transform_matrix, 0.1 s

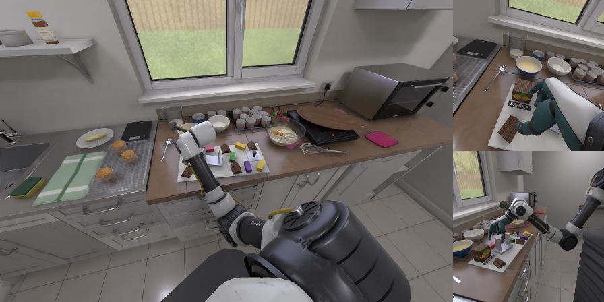R 555 -256 1049, 27 31 -91, 76 -65 0, 45, tips 15 6 124, 15 88 126, 6 43 75, -10 40 66, -22 39 59. Base. Head -40 43. Camera 58 -57 1527, 55 -47 -69, -64 -77 0
matrix: 0.594 0.757 0.270 0.555 0.691 -0.653 0.311 -0.256 0.412 0.002 -0.911 1.049; gripper: 0.045; thumb: 0.015 0.006 0.124; index: 0.015 0.088 0.126; middle: 0.006 0.043 0.075; ring: -0.010 0.040 0.066; little: -0.022 0.039 0.059
base: 0.000 0.000 0.000
head: -0.698 0.754

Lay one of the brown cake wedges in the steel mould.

matrix: 0.557 0.811 0.177 0.551 0.774 -0.585 0.244 -0.263 0.302 0.001 -0.953 1.046; index: 0.015 0.088 0.125; little: -0.021 0.039 0.060
